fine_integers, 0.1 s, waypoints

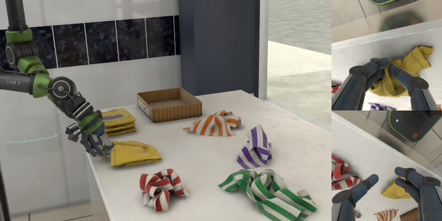R 280 -249 127, 21 24 -95, -62 79 6, 30, tips 0 -24 146, 12 23 147, -12 22 147. L 306 -26 41, 34 -20 -92, 34 94 -8, 0, tips 0 7 146, 12 -3 147, -12 -6 148. Base. Camera 137 -1485 644, 27 91 -30, 95 -30 -5
27994,-24853,12675,-9154,26965,2349,2994,0,-2427,14578,1151,2308,14659,-1152,2246,14703,30631,-2645,4080,4538,27230,-1980,0,0,723,14622,1152,-330,14715,-1151,-567,14750,0,0,0

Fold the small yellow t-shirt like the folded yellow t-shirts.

27990,-24847,12644,-9155,26967,2340,3000,0,-2434,14573,1151,2320,14654,-1152,2258,14698,30784,-1191,6658,4382,27180,-2007,0,0,-2004,13021,1152,1669,13617,-1152,1543,13639,30,0,1
